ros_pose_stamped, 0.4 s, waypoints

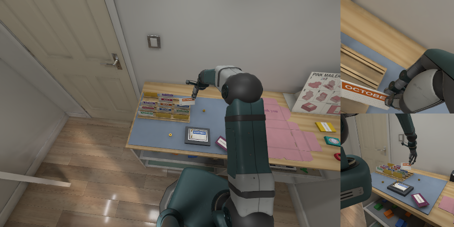R 608 322 154, -33 5 -94, 93 19 -32, 0, tips 14 39 125, 24 47 125, 4 53 125. Base. Head 26 57. Camera 3 204 875, 48 24 -84, 44 -90 0
pose: {position: {x: 0.6083, y: 0.3216, z: 0.1538}, orientation: {x: -0.632, y: -0.756, z: 0.088, w: 0.148}}
gripper: {position: 0.0000}
thumb: {thumb_x: 0.0143, thumb_y: 0.0387, thumb_z: 0.1246}
index: {index_x: 0.0237, index_y: 0.0475, index_z: 0.1248}
middle: {middle_x: 0.0044, middle_y: 0.0530, middle_z: 0.1248}
base: {forward: 0.0000, left: 0.0000, turn_left: 0.000}
head: {pan: 0.456, tilt: 1.001}

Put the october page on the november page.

pose: {position: {x: 0.5257, y: 0.2450, z: 0.1508}, orientation: {x: -0.629, y: -0.674, z: 0.304, w: 0.242}}
thumb: {thumb_x: 0.0196, thumb_y: 0.0595, thumb_z: 0.1156}
index: {index_x: 0.0197, index_y: 0.0364, index_z: 0.1198}
middle: {middle_x: 0.0044, middle_y: 0.0459, middle_z: 0.1218}
base: {forward: -0.0001, left: 0.0000, turn_left: 0.000}
head: {pan: 0.454, tilt: 1.000}
